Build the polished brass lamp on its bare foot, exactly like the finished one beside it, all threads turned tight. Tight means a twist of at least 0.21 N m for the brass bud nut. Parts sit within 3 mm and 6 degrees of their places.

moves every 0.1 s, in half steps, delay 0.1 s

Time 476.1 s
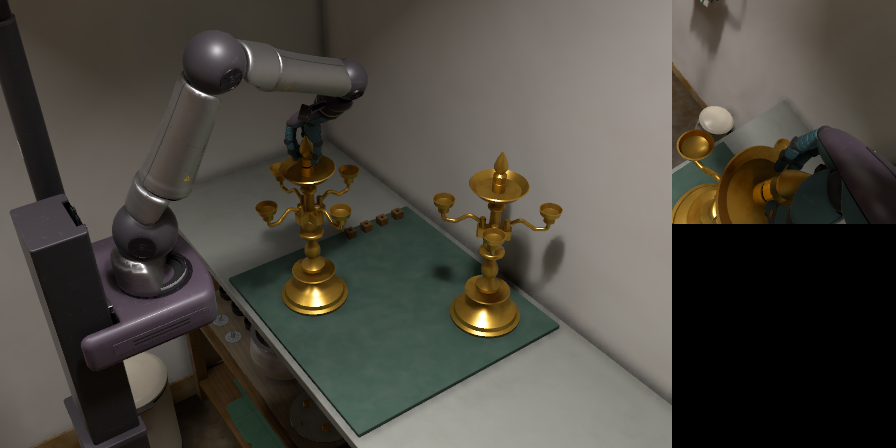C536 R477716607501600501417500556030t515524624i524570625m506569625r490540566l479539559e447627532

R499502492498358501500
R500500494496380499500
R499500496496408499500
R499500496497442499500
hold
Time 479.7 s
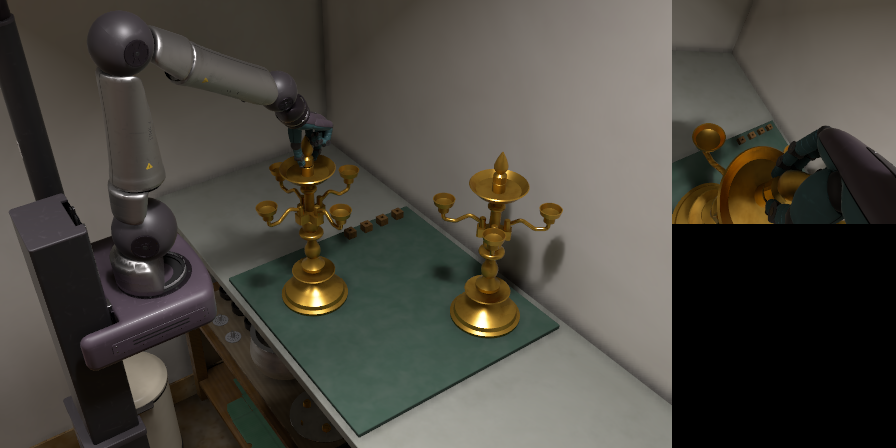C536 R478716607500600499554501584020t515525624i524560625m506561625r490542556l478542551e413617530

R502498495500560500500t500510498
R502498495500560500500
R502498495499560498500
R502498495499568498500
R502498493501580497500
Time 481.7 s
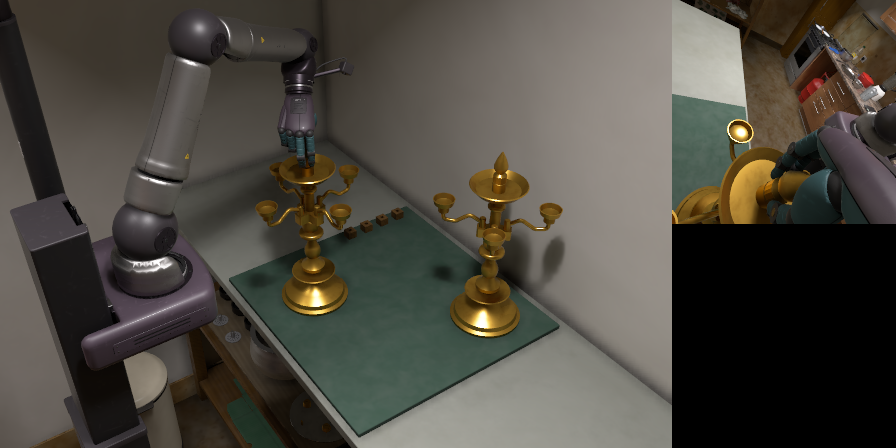C536 R478716605500600499494500400020t513525624i524559625m506561625r490543556l478542551e436630563

Rm500495498
R499498498
Rt501507499
Rt500503500i500499500m500498499
R499498496500498500500t500499500i500501500m500501500
R499498496500496500500t500497500i500503500m500503500
R499500496500492500500t500496500i500504500m500503500
R499500496500482500500
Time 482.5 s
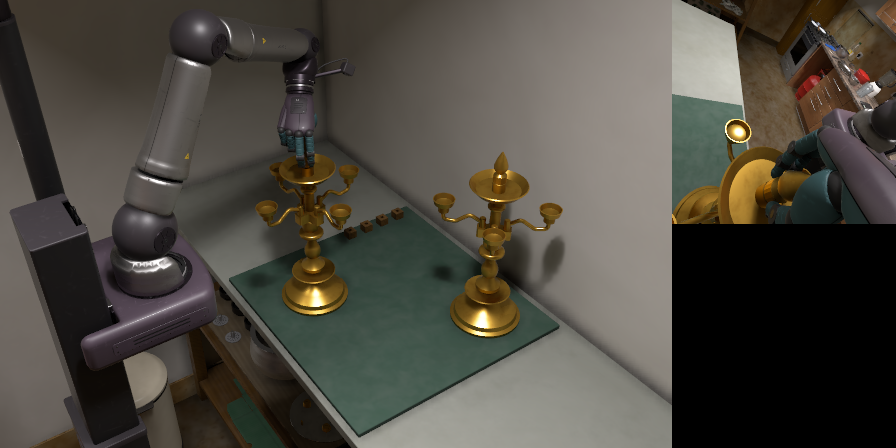C536 R478716605500600499493499400023t514523624i524561625m506562625r490543556l478542551e436630564

R501498497500466500500t501501500i500506500m500505500r500498504l500499503
R501498497500442500500t501503500i500506500m500505500
R501498497500416500500r500498507l501498506
R501498497500390500500i499502500r500500504l501499503e463466445
R501498497500372500500t500502500r500500503
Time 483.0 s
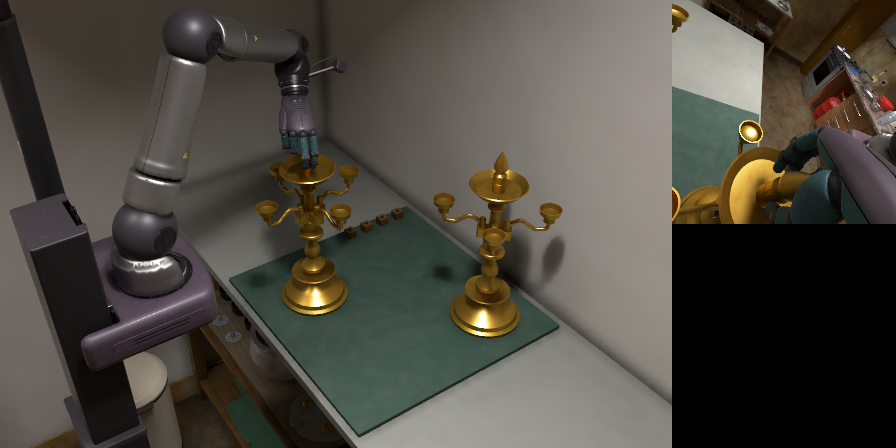C536 R478716606500600499520499402031t515523624i524568625m506569625r490541560l478540554e433628561

R501498497500360500500r500500502l500500502
R500498500500354500500t500501500
R500498500500352500500
R497498499500352500500r500499501
R497496499501362497500t500502500l501499501
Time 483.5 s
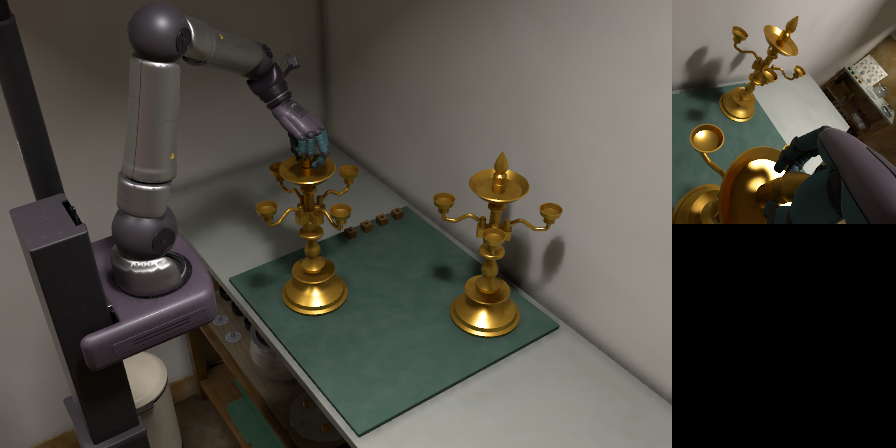C536 R478716606499600499590500456031t515523624i523569625m506569625r490541564l478540558e423620545

R497496499501374497500
R497498499502388499500t500502500
R499498498502406499500t499502500
R501496497502422499500t499501500
R502496499504434499500
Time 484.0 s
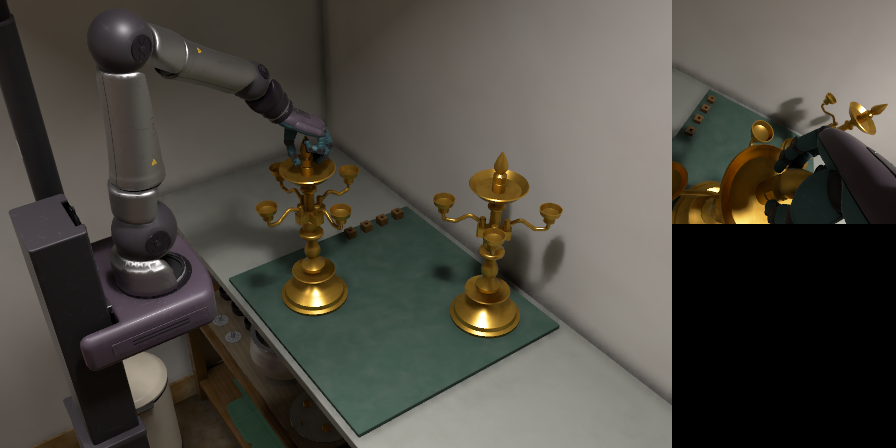C536 R478717607499600498590502544029t515525624i523569625m506569625r490540565l479539559e411617531

R502496499502438499500t500499500r500500501l500500501
R502498499502440499500
R501498497502440499500
R501498497502438499500
R501498497502438499500
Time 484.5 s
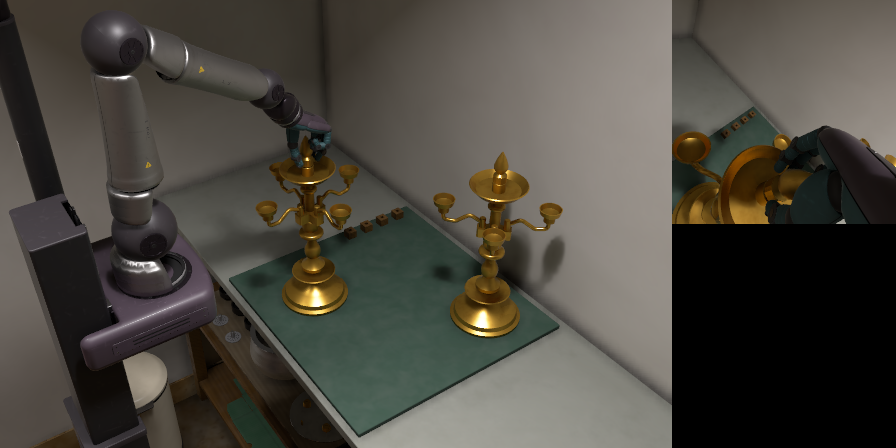C536 R478716607499600499567501574030t515524624i523569625m506569625r490540566l479539560e411617530

R500496500502438499500e534502499
R498496501502432499500
R497498499502412499500
R497498499503390501500e594516494
R497498499503370501500
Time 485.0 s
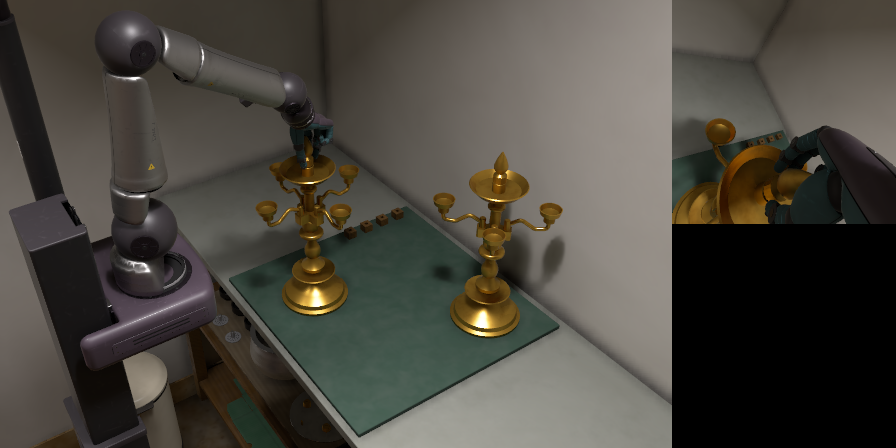C536 R478716607500600498529501596030t515524624i523569625m506569625r490540566l479539560e417618530

R497498497503360501500
R496498495501354502500
R498498494501352502500
R497500492498350501500
R499500492498350501500
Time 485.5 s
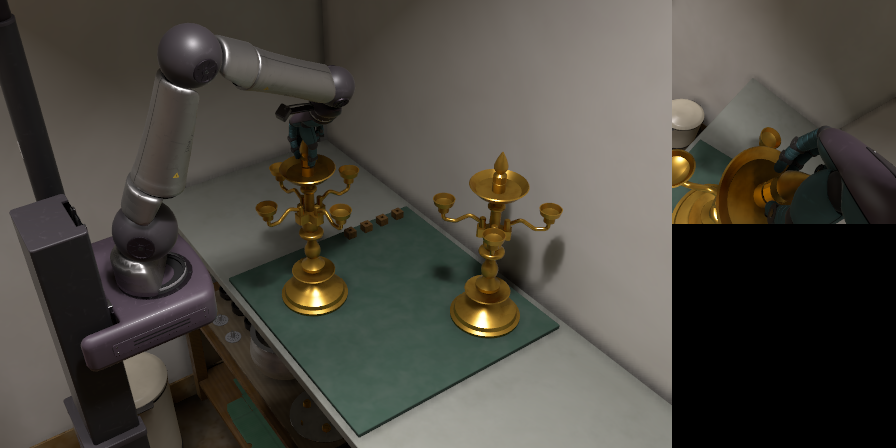C536 R477716607501600500441500581030t515524625i523569625m506569625r490540566l479539560e441624530

R499502492498350501500
R500502494498354501500
R500500494498374501500
R501500496497400499500
R501500496496436499500
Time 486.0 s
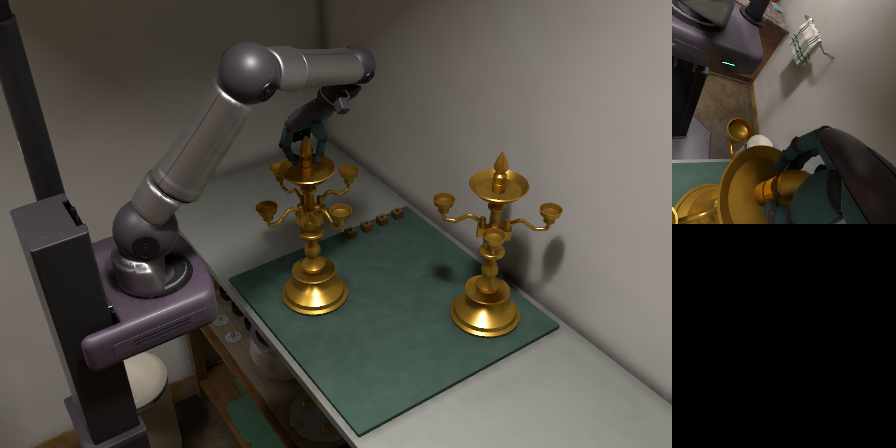C536 R477716606500600501400500495030t515524625i523569625m506569625r490540566l479539560e460636540

R499500496
hold
hold
hold
Rt500505500i500497500m500496500
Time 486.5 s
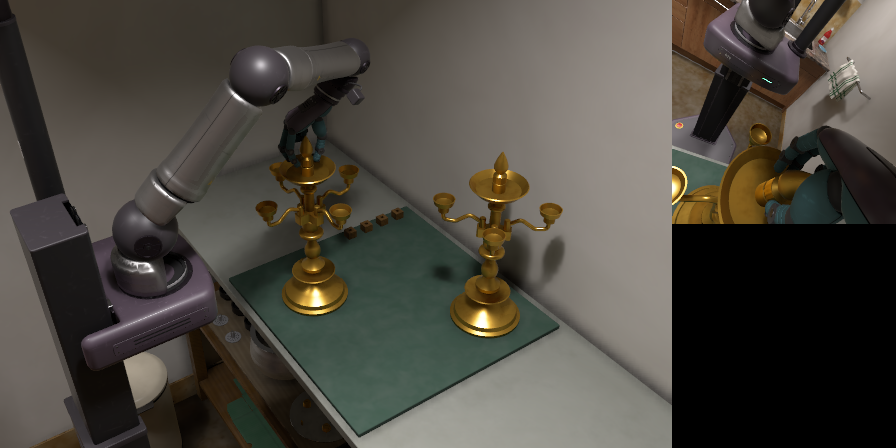C536 R477716606500600499405500468030t515524625i523569625m506569625r490540566l479539560e463639544

R499500496502500499500t500506500i500496500
Rt500501500m500495500
Ri500496500m500495500
Ri500496500m500495500
Ri500496500m500495500
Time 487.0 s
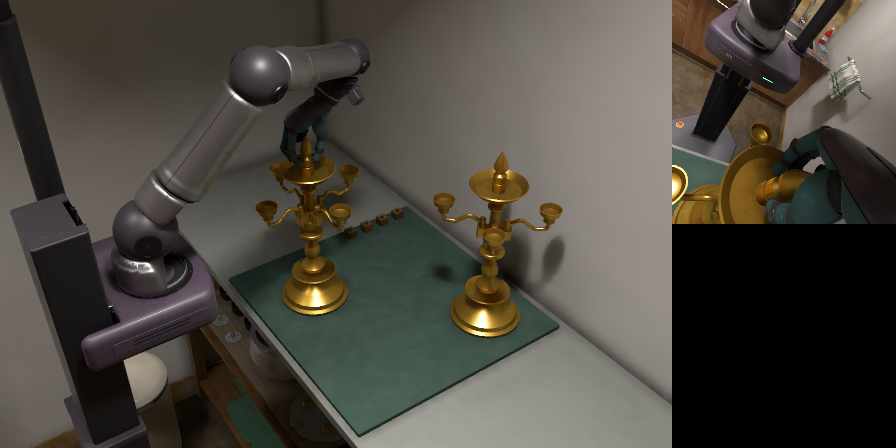C536 R477716606500600500405500468024t514525625i523565625m506564625r490540566l479539560e463639544

R499498498500508500500i500496501m500501500
R499498498500518500500i500496500
R499500498500542500500t501507499i500499500m500497499
R499500498500564500500t501512498i499497498m500494498r500500497l500500498
R499500498502594499500t501508499i499498499m500496499l501500497
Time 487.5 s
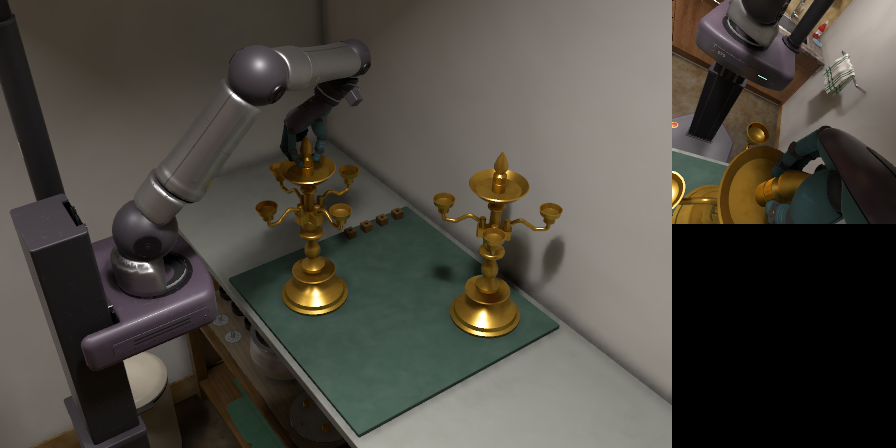C536 R477716606500600500403500476022t514524625i524561626m506562625r490540566l479539560e462638543

R499498498502616499500t502509498i499497498m500496498r500500497
R500498500502634499500t502509498i499496499r500500497l501501497
R500498500500640500500t502511497i499495498m500495498r500500497
R500498500503642501500t503512497m500494498r500500497l500500498
R502498499503644501500t503513497i499494498m500493498r500500497l500500498
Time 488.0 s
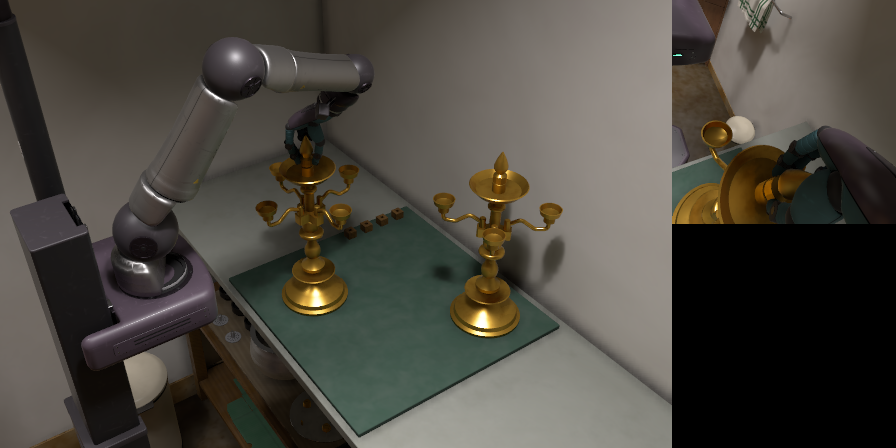C536 R477716606501600499413501548020t514526624i523562625m506562625r490540561l479540555e452630533

R502498499502644499500t503514497l500500498
R502498499502644499500r500501498l500501498
R503498497502642499500r500501498
R503498497502636499500l500501499
R503498497502618499500
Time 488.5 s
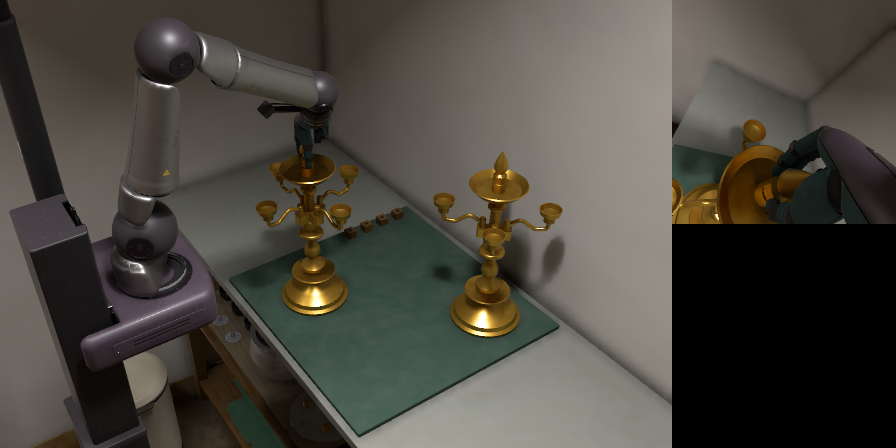C536 R477716607500600499490501599020t515526625i523562625m506561625r490540558l479540552e428620529

R501498497501594497500t501513496r499501499l500501499
R501498497501576497500
R501498497501564497500
R501498497502562499500t501513497r500502499
R501498497502560499500
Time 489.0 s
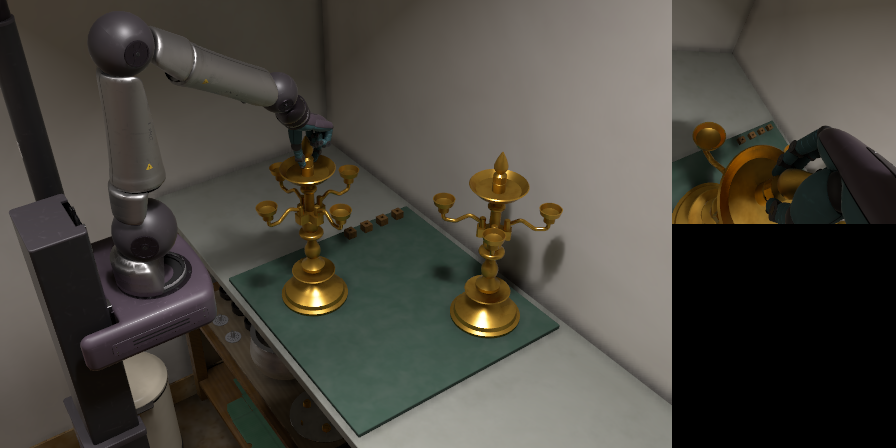C536 R478717607500600499553501585020t515526624i523562625m506561625r490541556l478541551e413617530

R501498497502560499500t501510498i500495498m499495498
R501498497502558499500t501509498
R502498495502558499500t501510498m500495498
R502498495500564500500t501511498i499495499
R502498495499576498500
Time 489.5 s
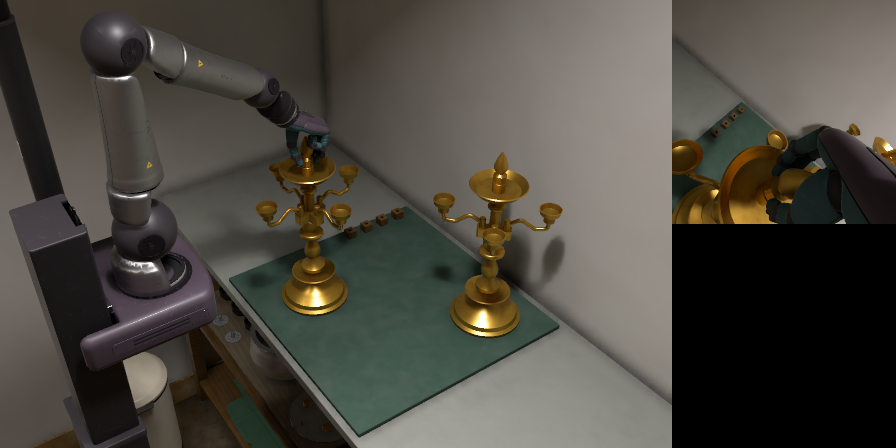C536 R478717607500600500582500558020t514526624i524562625m506561625r490543556l478541551e410617530

R502498495499588498500
R502498495501604497500t502511497i499494498m499494497e538506546
R504498494501620497500t502513497i499493498m499493497
R502498495501632497500
R502498495499638498500m500494498
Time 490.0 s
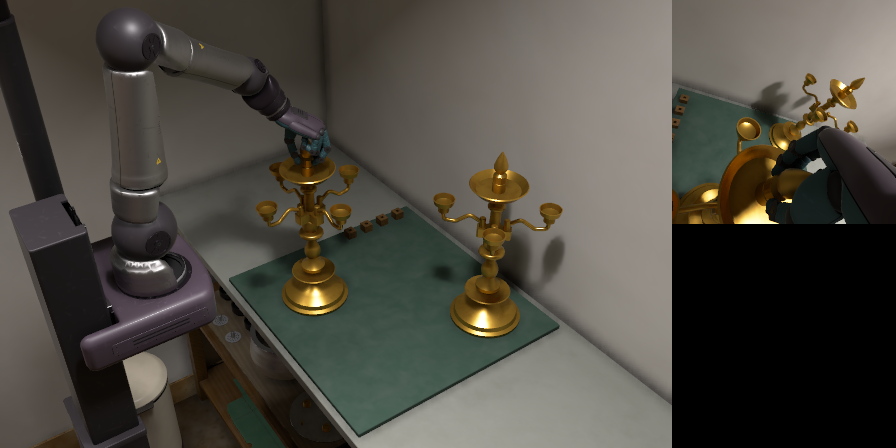C536 R478717606499600500600501501020t515526624i524561625m506561625r490543556l478541551e416618536

R502498493499642498500m500495498
R500498494499642498500
R500498494500644500500
R498498494500644500500
R498498494501630502500
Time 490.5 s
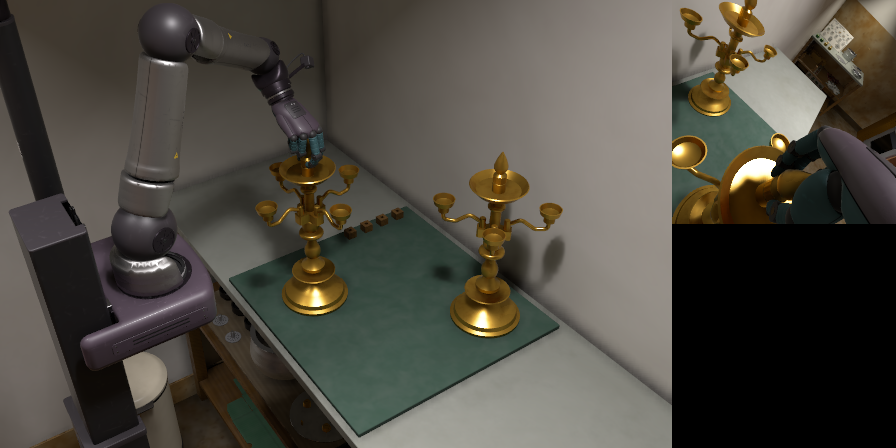C536 R478717606501600501559500420020t514526625i524560625m506560625r490543556l478541551e428624554

R498498494499608503500
R500498494501576502500
R501498496
Rt504515496i498495498
hold
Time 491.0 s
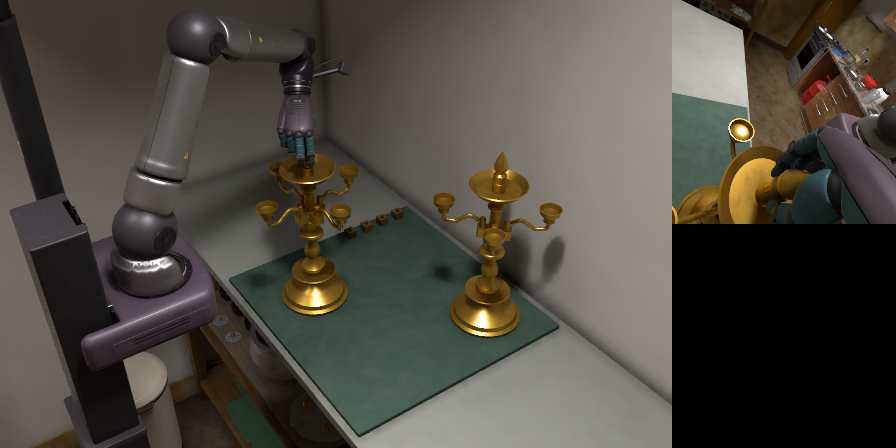C536 R478717606501600500495500400020t513526625i524560625m506560625r490543556l478541551e435630563

hold
R502498495501502502500
hold
hold
hold
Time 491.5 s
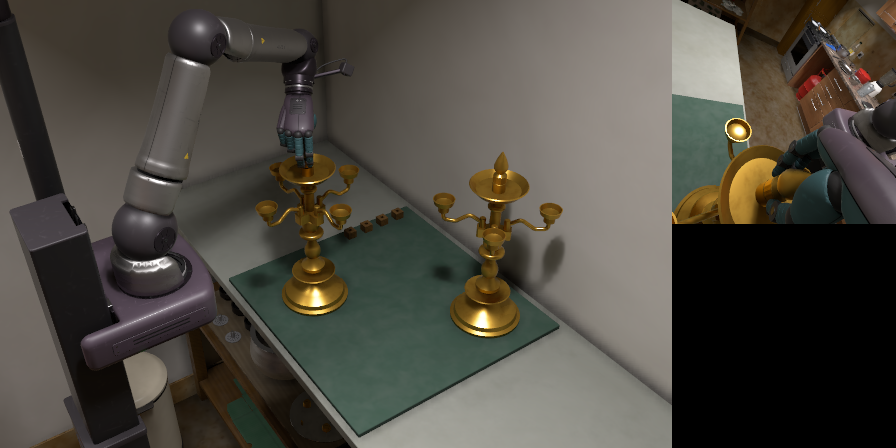C536 R477717606501600499492499400020t514526624i523561625m506560625r490543556l478541551e436630564

Rt502507499i500497499m500497499
R502498493502498499500t500501500i500500501m500499500
R502498495502496499500t500498500i500502500m500502500
R501498496502490499500t500496500i500504500m500505500
R501500497501478502500i500505500m500505500e501496491
R499500498501462502500i500504500
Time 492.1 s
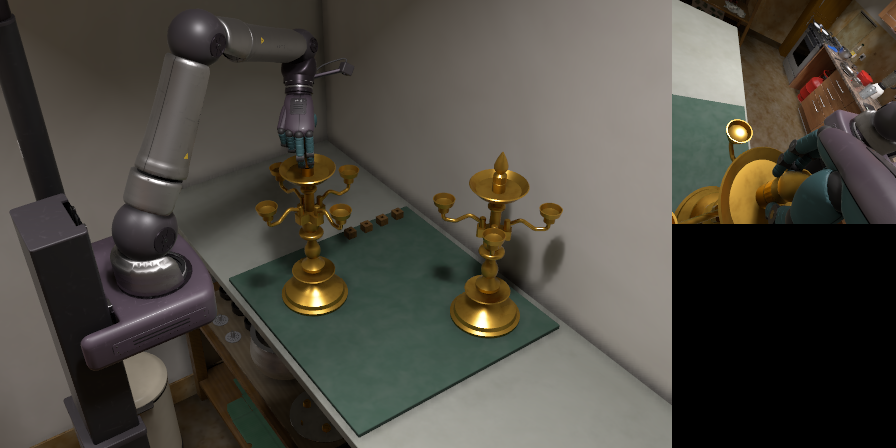C536 R478716605501600500495500400027t514522625i523564625m506564625r490543556l478541551e436630563

R499500498501436502500t501500500i500503500m500504500r500499502l500499501
R501498497502412499500t501502500i500502500m500504500r500498504l500499503
R501498497500386500500t501503500i500502500r500499503
R501498497500368500500r500499506l501499506
R502498499500358500500
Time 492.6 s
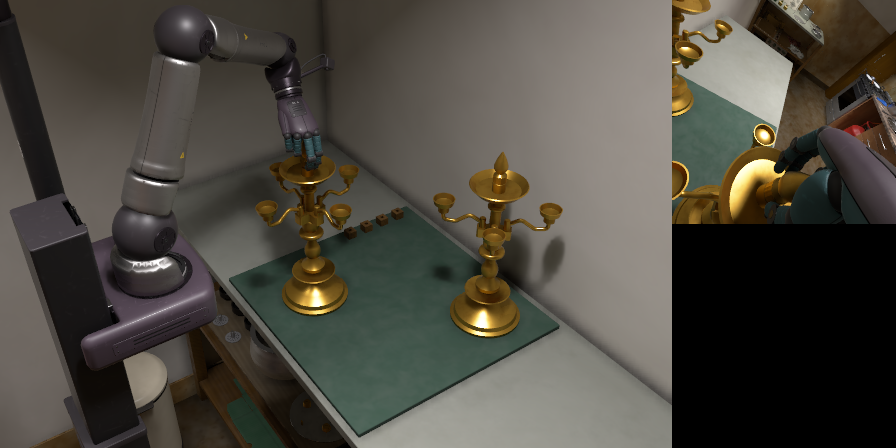C536 R478717606500600500545500411031t515523625i523568625m506569625r490541559l478540554e432626558

R500498500499352498500r500499505
R500496500499350498500t500502499r500500502
R497496499499352498500t500502499l500500501
R497498499499364498500t499503499
R497498497501378497500
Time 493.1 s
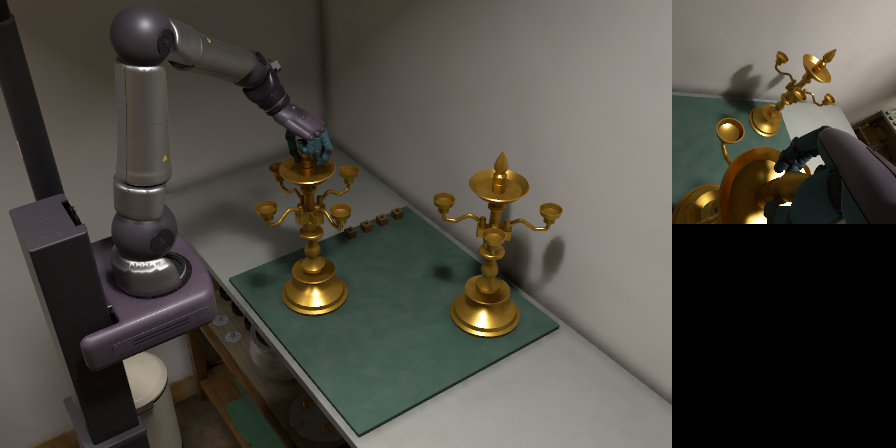C536 R478717606499600500599501489031t516523624i523569625m506569625r490541565l479539559e419619540

R497498499502392499500
R499496498502410499500
R502496499504426499500t500499500
R502496499504436499500m501500500r500500501
R502496499502440499500
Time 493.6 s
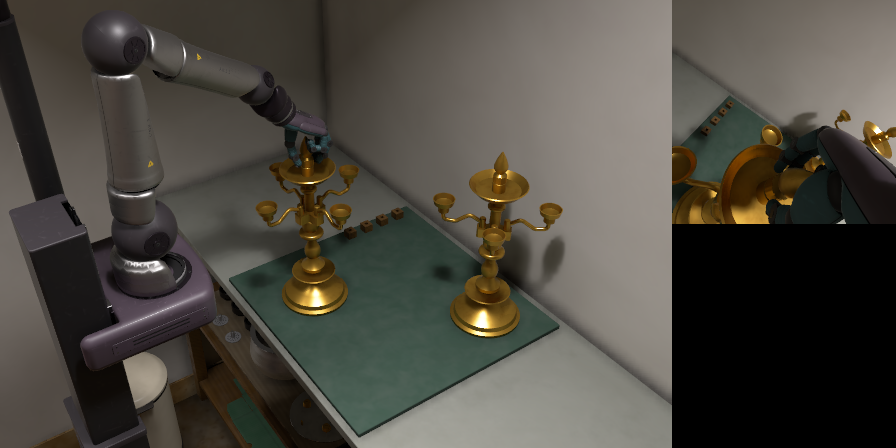C536 R478717606499600499585501553029t514525624i523569625m506569625r490541565l478539559e411617531

R501498497502442499500
R501498497501440497500
R501498497502440499500
R500498500502438499500e529502498
R500498500502438499500
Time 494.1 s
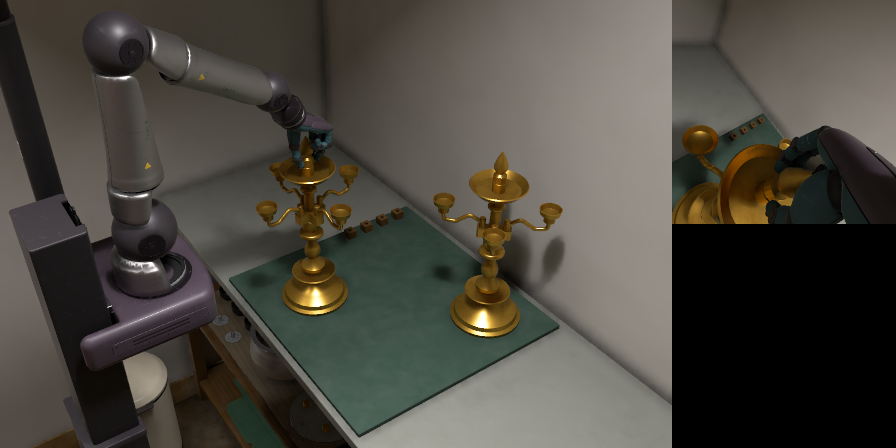C536 R478717606500600499554501584030t514524624i523569625m507569625r490541566l478539559e412617530

R500496500502430499500
R497496499502410499500
R496496499502388499500e597516493
R497498499502370499500
R497498497503358501500
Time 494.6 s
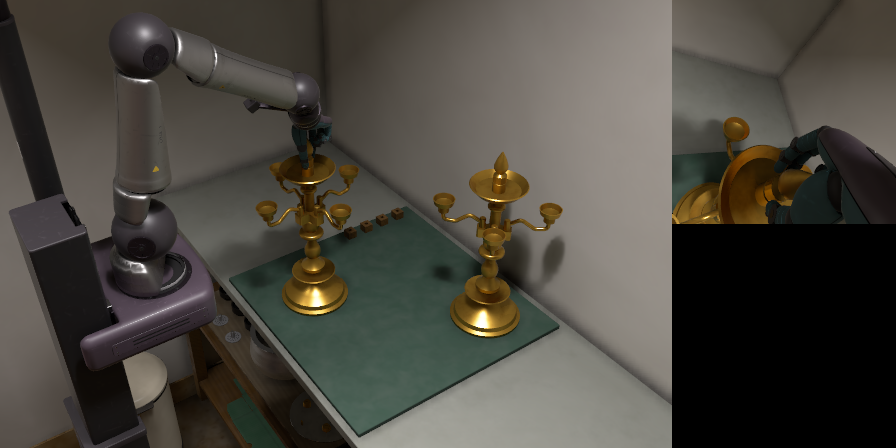C536 R477717607501600499503501600030t514524624i523569625m507569625r490541566l478539559e421618530

R498500494501354502500
R497500492500350500500
R499500492498350501500t501501501
R499500492498350501500
R499502492498350501500
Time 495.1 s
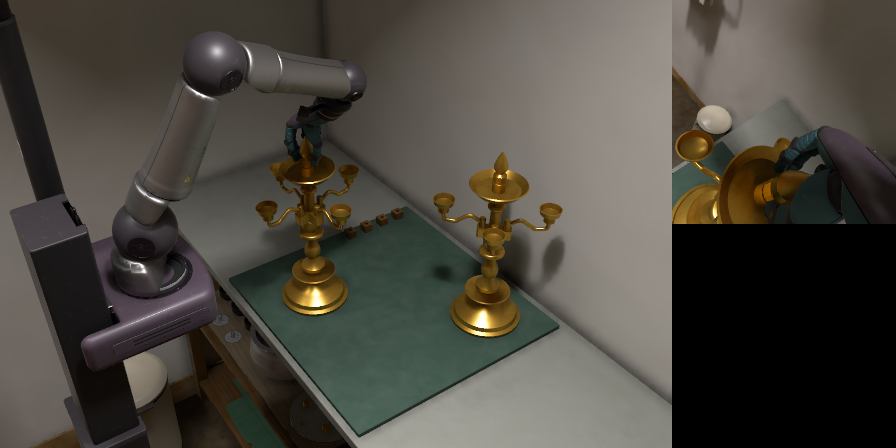C536 R477716607501600501418500557030t515524624i523569625m507569625r490541566l478539559e448627531

R500502494497356499500
R500500494497376499500
R501500496497404499500t499500499
R499500496496440499500
hold
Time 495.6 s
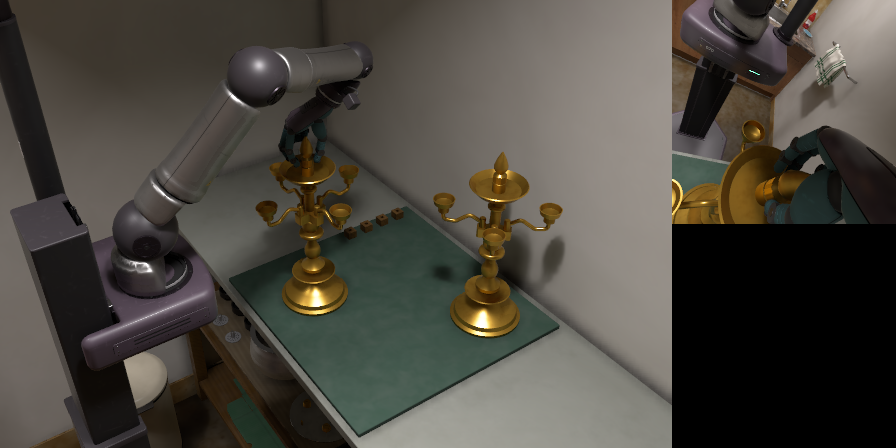C536 R477716606500600501403500476030t515524625i523569625m507569625r490541566l478539559e462638541

R499500498497488499500
hold
hold
hold
R499498496t500504500i500496500m500495500
hold
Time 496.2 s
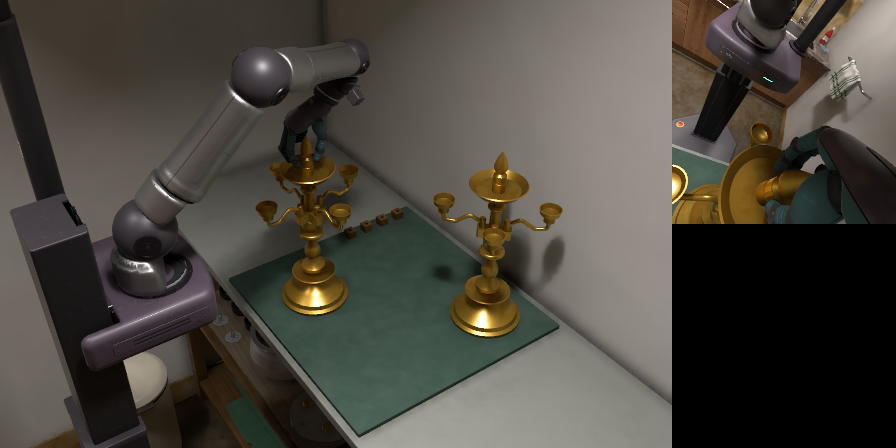C536 R477716606500600500405500468030t515524624i523569625m507569625r490541566l478539559e464640544

Rt500504500i500496500m500495500
Rt500499500i500496500m500495500
Ri500496500m500495500
R499500496500502500500i500496500m499500500
R501500497500508500500i500495500
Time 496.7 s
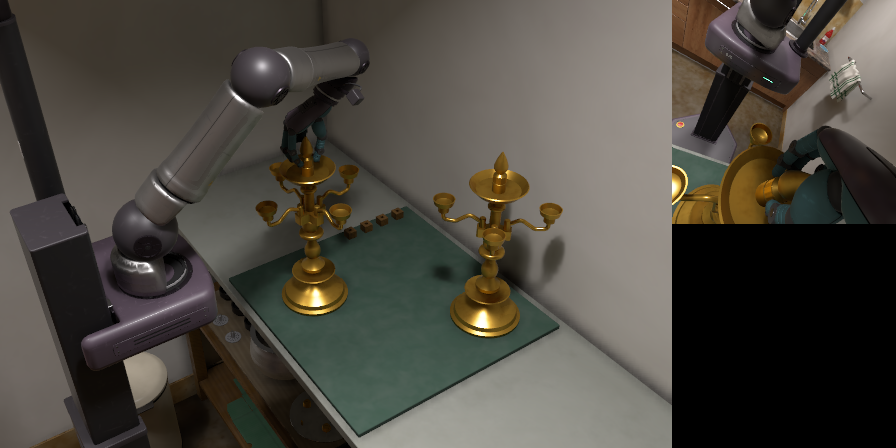C536 R477716606500600500405500468023t515524624i523562625m507563626r490541566l478539559e463639544

R501500497500518500500i500495500m500501499
R499500498500540500500t501504500i500499500m500496499
R499498498502566499500t501508498i499498498m500494498r500500498l501500499
R498498501502594499500t501509498i499497498m500494498r500500497l501500497
R498498501502618499500t501509498i499496498m500494498
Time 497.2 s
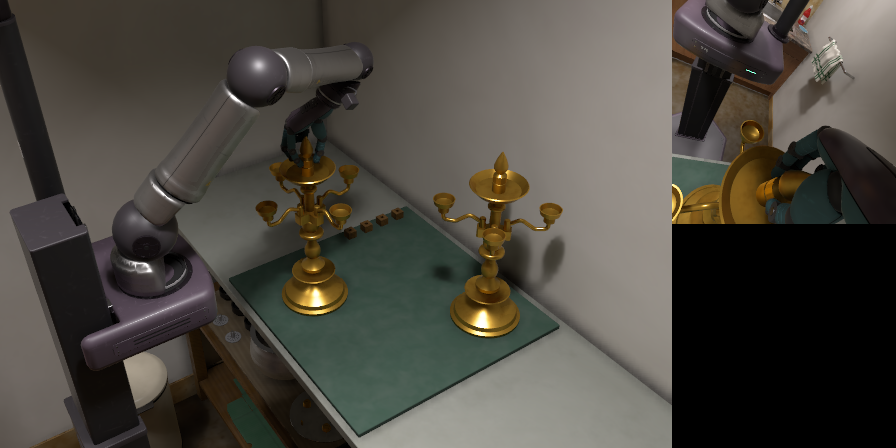C536 R477717606500600500400500491020t515526624i524560625m506563626r490541565l479539558e462638541

R501498502502632499500r500500497l500500498
R501498502502640499500r500500497l500500498
R503498501503642501500t500510498i499495499m499493498l500500498
R503498501503642501500t500511497m499493497r500500497l501501498
R504498501502642499500t500510498l501501498
